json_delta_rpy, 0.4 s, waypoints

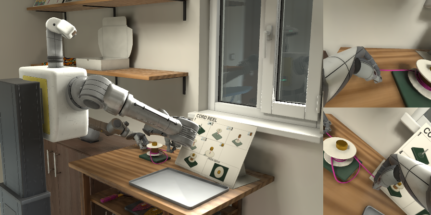R 648 -74 76, 0 0 -100, 100 10 0, 0, tips 19 47 124, 19 58 125, 7 48 68, -12 47 60. L 712 205 17, 8 -67 -74, -99 -13 0, 0, tips 19 -45 122, 20 -56 124, 7 -49 68, -11 -47 60. Base. Camera -669 -1404 673, 67 72 -19, 73 -68 -1

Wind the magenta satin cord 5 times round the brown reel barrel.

{"right": {"position": {"x": 1.5, "y": 0.9, "z": -1.3}, "thumb": {"thumb_x": 2.0, "thumb_y": 17.0, "thumb_z": -8.2}, "index": {"index_x": 2.9, "index_y": -14.7, "index_z": -8.4}, "middle": {"middle_x": 0.0, "middle_y": -0.5, "middle_z": 0.5}, "ring": {"ring_x": 0.0, "ring_y": -0.5, "ring_z": 0.4}}, "left": {"position": {"x": -0.1, "y": 0.0, "z": 0.2}, "rotation": {"roll": 0.1, "pitch": 0.0, "yaw": 0.0}, "thumb": {"thumb_x": 2.0, "thumb_y": -14.0, "thumb_z": -7.0}, "index": {"index_x": 3.0, "index_y": 14.3, "index_z": -8.5}, "middle": {"middle_x": 0.0, "middle_y": -0.1, "middle_z": 0.1}, "ring": {"ring_x": 0.0, "ring_y": 0.7, "ring_z": 0.1}}, "base": {"forward": 0.0, "left": -0.1, "turn_left": 0.0}}
